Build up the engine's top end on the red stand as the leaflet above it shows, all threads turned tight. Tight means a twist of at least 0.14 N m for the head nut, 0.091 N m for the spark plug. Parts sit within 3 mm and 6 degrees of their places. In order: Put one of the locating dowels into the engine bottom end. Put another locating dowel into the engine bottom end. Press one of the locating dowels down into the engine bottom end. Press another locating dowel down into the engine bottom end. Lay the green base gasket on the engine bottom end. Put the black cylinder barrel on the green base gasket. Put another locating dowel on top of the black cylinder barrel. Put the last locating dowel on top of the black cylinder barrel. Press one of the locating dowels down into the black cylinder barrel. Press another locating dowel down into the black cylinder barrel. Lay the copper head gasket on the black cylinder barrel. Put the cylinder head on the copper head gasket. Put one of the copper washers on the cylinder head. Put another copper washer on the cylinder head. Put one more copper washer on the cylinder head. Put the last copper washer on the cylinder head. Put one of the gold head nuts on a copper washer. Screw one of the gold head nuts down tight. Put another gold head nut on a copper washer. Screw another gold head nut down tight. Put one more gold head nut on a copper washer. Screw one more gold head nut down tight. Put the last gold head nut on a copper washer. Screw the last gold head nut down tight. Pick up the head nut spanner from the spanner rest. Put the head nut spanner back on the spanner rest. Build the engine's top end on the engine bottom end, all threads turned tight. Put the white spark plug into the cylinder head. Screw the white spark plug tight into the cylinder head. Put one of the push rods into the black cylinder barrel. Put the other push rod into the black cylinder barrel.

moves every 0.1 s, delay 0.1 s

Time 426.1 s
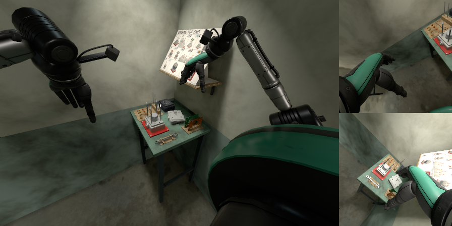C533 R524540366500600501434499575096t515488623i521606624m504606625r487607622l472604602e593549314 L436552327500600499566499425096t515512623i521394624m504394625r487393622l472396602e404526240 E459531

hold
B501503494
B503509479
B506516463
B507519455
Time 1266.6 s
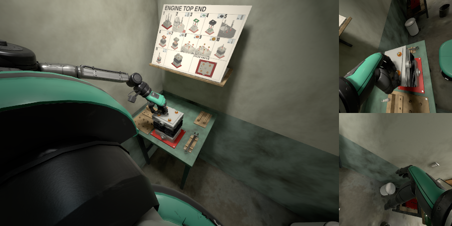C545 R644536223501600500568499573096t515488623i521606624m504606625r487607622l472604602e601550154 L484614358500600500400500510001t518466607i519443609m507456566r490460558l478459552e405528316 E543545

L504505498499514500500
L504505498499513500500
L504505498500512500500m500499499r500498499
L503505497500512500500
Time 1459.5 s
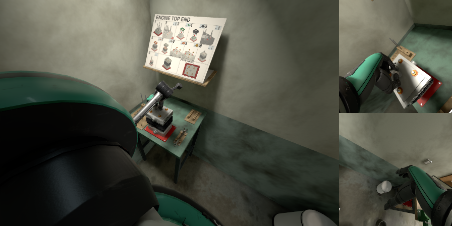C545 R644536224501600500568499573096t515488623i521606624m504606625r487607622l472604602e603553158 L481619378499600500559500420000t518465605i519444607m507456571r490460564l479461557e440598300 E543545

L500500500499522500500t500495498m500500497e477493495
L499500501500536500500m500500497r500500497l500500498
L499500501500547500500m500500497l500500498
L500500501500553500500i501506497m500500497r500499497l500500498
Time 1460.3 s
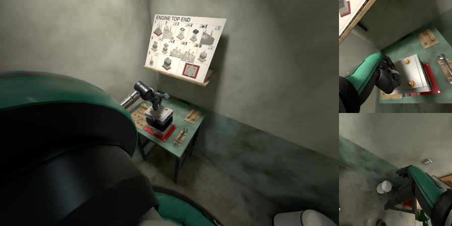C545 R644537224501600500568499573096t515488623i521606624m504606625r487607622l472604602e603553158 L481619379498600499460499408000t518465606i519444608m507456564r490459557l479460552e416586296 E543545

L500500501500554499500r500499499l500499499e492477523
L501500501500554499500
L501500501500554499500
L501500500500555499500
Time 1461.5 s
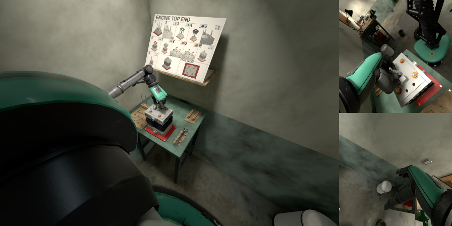C545 R644536224501600500568499573096t515488623i521606624m504606625r487607622l472604602e603553158 L482619379500600499434501575000t518465606i519444608m507455563r490458556l478458551e432569327 E543545

Lt500501500i500499500r500501500
Lt500502500r500501500
Lt500502500i500499499
Lt500503500i500498499
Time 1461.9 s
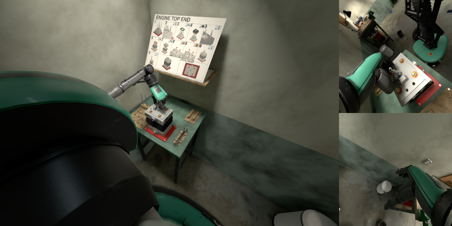C545 R644536224501600500568499573096t515488623i521606624m504606625r487607622l472604602e603553158 L482619379500600499434500575003t518466606i518442608m507455563r490458556l478458551e432569327 E543545

L500500500t500505500i499494499m500501502r500500501l500501501
Lt500503500i499494499m500501506r500502503
Li500496500m500502507r500501506l501502505
Lm500501507l501501504
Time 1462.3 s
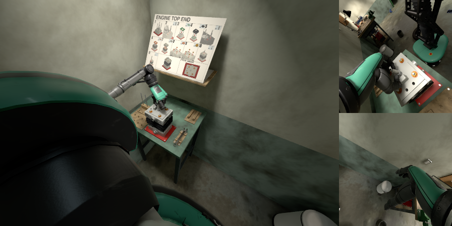C545 R644536224501600500568499573096t515488623i521606624m504606625r487607622l472604602e603553158 L482619379499600499434500575009t518470606i518436607m507456567r490460558l478460552e432569327 E543545

Li500501501m499500505r500500503
Lm499499504r500500502l500500502
Lr500500502
Lr500500502l500500502
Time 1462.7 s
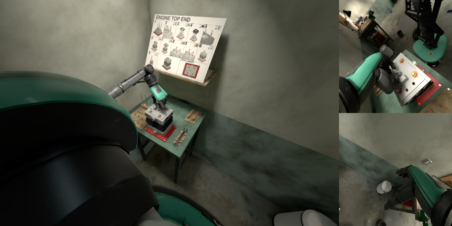C545 R644536224501600500568499573096t515488623i521606624m504606625r487607622l472604602e603553158 L482619379499600499434500575009t518470606i518436608m506457574r490460564l478461557e432569327 E543545

Lr500500502
Lr500500502l500500502
hold
L500500500500499500500
L500500500500490500500l501500501
L499500501500478500500
L498500501500463500500
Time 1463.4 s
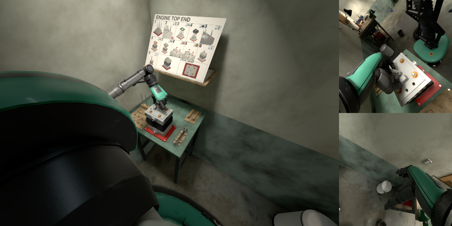C545 R644536224501600500568499573096t515488623i521606624m504606625r487607622l472604602e603553158 L482619379499600499430500572009t518470606i518436608m506456574r490460566l478461559e431569327 E543545

L498500500500453500500e462504471
L498500500500447500500
L498499500500446499500
L498499500500446499500e473510462
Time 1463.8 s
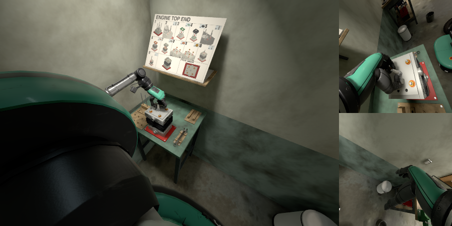C545 R644536224501600500568499573096t515488623i521606624m504606625r487607622l472604602e603553158 L482619379499600499402499519009t518470606i518436608m506456574r490460566l479461560e418570316 E543545

L499500499500446500500
L499500499500446500500
L499500499501446500500e497517474
L499500499501446500500
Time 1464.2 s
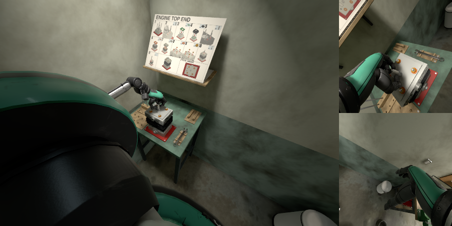C545 R644536224501600500568499573096t515488623i521606624m504606625r487607622l472604602e603553158 L481619379499600499416499446009t518470606i518436608m506456574r490460566l479461560e409574303 E543545

L500500499500446501500
L500500499500446501500
L500501499500445501500
L501501498500445501500
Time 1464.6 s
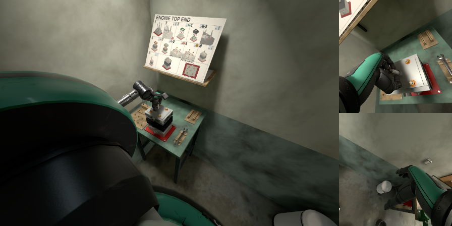C545 R644536224501600500568499573096t515488623i521606624m504606625r487607622l472604602e603553158 L481619379500600499476499403009t518470606i518436608m506456574r490460566l479461560e414583297 E543545

L501500498500447501500
L501500498499456501500
L502500499499468501500t499498501i500503500
L502500499499482501500t499496501i500506500
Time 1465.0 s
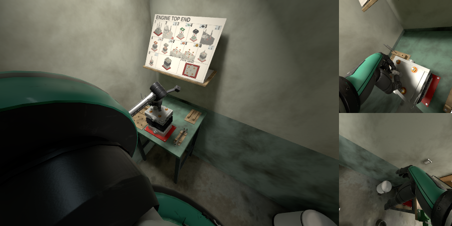C545 R644536224501600500568499573096t515488623i521606624m504606625r487607622l472604602e603553158 L480619378500600500546500411009t518470606i518436608m506456574r490460566l479461560e430593301 E543545

Lt500496500
Lt500497500i501506500
Lt500498500i501506500
Lt500502500i501506499
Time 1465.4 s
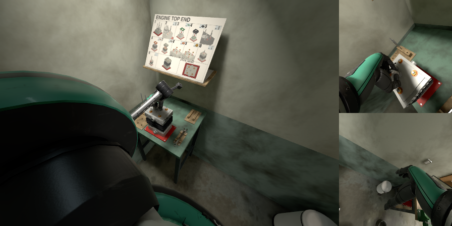C545 R644536224501600500568499573096t515488623i521606624m504606625r487607622l472604602e603553158 L481619378499600500560500420002t517466607i518442609m506456574r490460566l479461560e435594303 E543545

Lt500501499i500502498
Lt500498498i500503497m500500499r500500499l500500499
Lt501495497i501505496m500500497r500500497l500500497
Lt501495498i501506497
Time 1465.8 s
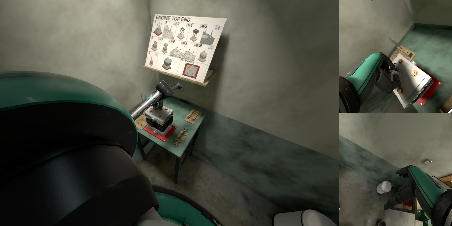C545 R644536224501600500568499573096t515488623i521606624m504606625r487607622l472604602e603553158 L481619378499600499560500420001t517466606i519444608m506456573r490460566l479461559e435594303 E543545

L500499499500502500500t500495498i501507497m500500497r500500497l501500497
L500500500500511500500m500500497r500500497
L500500500500522500500m500500497r500500497l501499498
L499500501500536500500m500500497r500500497l500500498
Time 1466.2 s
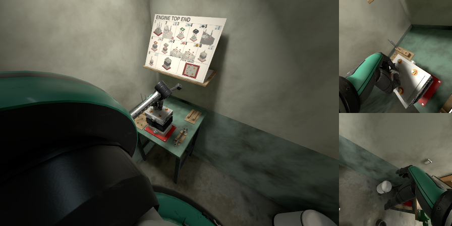C545 R644536224501600500568499573096t515488623i521606624m504606625r487607622l472604602e603553158 L481619378499600499551500414000t518465606i519444608m506456569r490460562l479461556e433594303 E543545

L499500501500547500500
L500500501500553500500m500500497r500499497l500500498e456475488
L500500501500554500500
L500500501500554499500m500500497l500499498
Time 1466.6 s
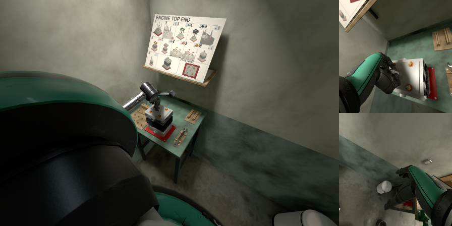C545 R644537224501600500568499573096t515488623i521606624m504606625r487607622l472604602e603553158 L481619379498600499488499401000t518465606i519444608m506456566r491459558l479460553e418587298 E543545

L500500501500554499500m500499498r499499498
L500500500500554499500
L500500500500554499500e495477521
L500500501500555499500r500498499l500499499
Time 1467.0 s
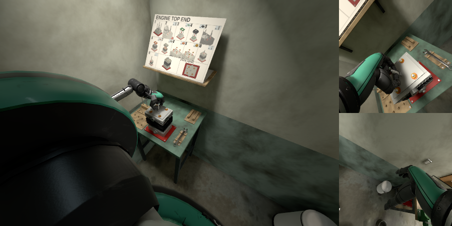C545 R644537224501600500568499573096t515488623i521606624m504606625r487607622l472604602e603553158 L481619379499600499423499436000t518465606i518444609m506455563r490458556l479459551e408575301 E543545

L500500500500555499500
L501500500500554499500
L501500500499554499500e530493536
L500500500499554500500
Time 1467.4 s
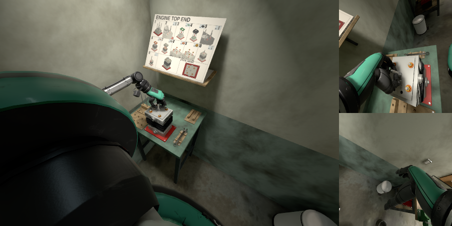C545 R644536224501600500568499573096t515488623i521606624m504606625r487607622l472604602e603553158 L482619379500600499400500508000t518465606i519444608m506455563r490457556l478458551e412568313 E543545

L500500500500553500500
L500500500500544500500
L499499500500532500500
L499499499500518500500
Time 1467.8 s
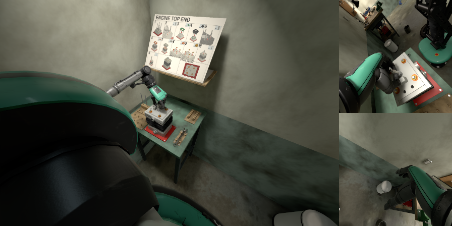C545 R644537224501600500568499573096t515488623i521606624m504606625r487607622l472604602e603553158 L482619378500600499427501568000t518465606i519444608m506455563r490457556l478458551e427568325 E543545

Lt500497499i501506497
L498500500t500499500i500502499
Lt500501500i500499500
Lt500502500i500499500
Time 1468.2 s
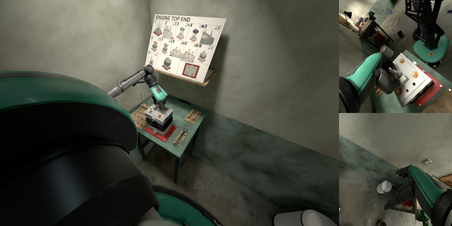C545 R644537224501600500568499573096t515488623i521606624m504606625r487607622l472604602e603553158 L482619378500600499434501575001t518465606i518444609m506455563r490457556l478458551e431568328 E543545

Lt500502500i500498500
Lt500503500
Lt500505500i499493499m500500502r500501501l500501501
Lt500503500i499492498m500501505r500501502
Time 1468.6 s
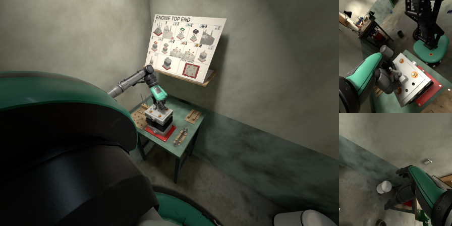C545 R644536224501600500568499573096t515488623i521606624m504606625r487607622l472604602e603553158 L482619378500600499434501575005t518469606i518441609m506455563r490457556l478458551e432568328 E543545

Lt500501500i500495499m500502507r500502506l500501504
Li500499500m500501507r500501504
Li500501500m500500505r500501507l501501506
Lm500499503r500501505
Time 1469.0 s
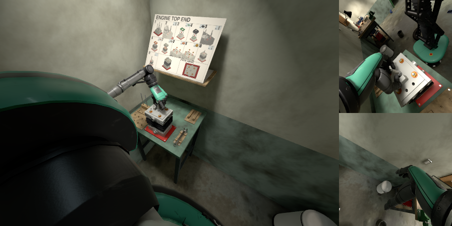C545 R644536224501600500568499573096t515488623i521606624m504606625r487607622l472604602e603553158 L482619379500600499434501575010t518471606i518435608m506457571r490459561l478460555e431568328 E543545

Li500501500r500501503l501501504
Lm500500501r500500502
Lm500500501r500500501
Lt500500501
hold
L500500500500499500500t500502500i500498500
L500500500499491501500
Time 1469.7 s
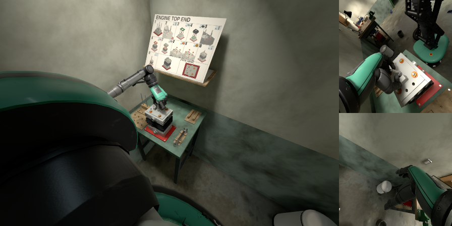C545 R644536224501600500568499573096t515488623i521606624m504606625r487607622l472604602e603553158 L482619379500600499434501575009t518471607i518436608m506457574r490460566l479461560e431568328 E543545

L499500501499481502500
L498500501498469502500
L498499501496460502500
L498500501495456502500
